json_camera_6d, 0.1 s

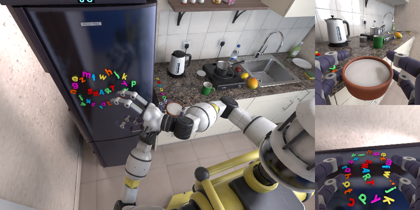R -196 23 837, -94 -25 23, 2 -72 -70, 129, tips 29 -77 235, 29 78 235, -29 78 235, -29 -78 235. L 133 23 1229, 58 -53 62, 81 48 -34, 100, tips 29 63 234, 29 -62 234, -29 -75 234, -29 75 234. Camera 1023, 6 -64 -76
{"right": {"position": [-0.196, 0.023, 0.837], "rotation": [-0.336, 0.651, -0.681, 0.019, -0.718, -0.696], "gripper": 0.129, "thumb": [0.029, -0.077, 0.235], "index": [0.029, 0.078, 0.235], "middle": [-0.029, 0.078, 0.235], "ring": [-0.029, -0.078, 0.235]}, "left": {"position": [0.133, 0.023, 1.229], "rotation": [0.119, -0.701, -0.703, 0.805, 0.483, -0.344], "gripper": 0.100, "thumb": [0.029, 0.063, 0.234], "index": [0.029, -0.062, 0.234], "middle": [-0.029, -0.075, 0.234], "ring": [-0.029, 0.075, 0.234]}}

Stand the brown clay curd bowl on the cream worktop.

{"right": {"position": [-0.196, 0.023, 0.836], "rotation": [-0.333, 0.652, -0.681, 0.020, -0.718, -0.696], "gripper": 0.130, "thumb": [0.029, -0.078, 0.235], "index": [0.029, 0.078, 0.235], "middle": [-0.029, 0.079, 0.235], "ring": [-0.029, -0.078, 0.235]}, "left": {"position": [0.158, -0.018, 1.261], "rotation": [0.118, -0.703, -0.701, 0.820, 0.467, -0.331], "gripper": 0.100, "thumb": [0.029, 0.063, 0.234], "index": [0.029, -0.063, 0.234], "middle": [-0.029, -0.013, 0.222], "ring": [-0.029, 0.013, 0.222]}}
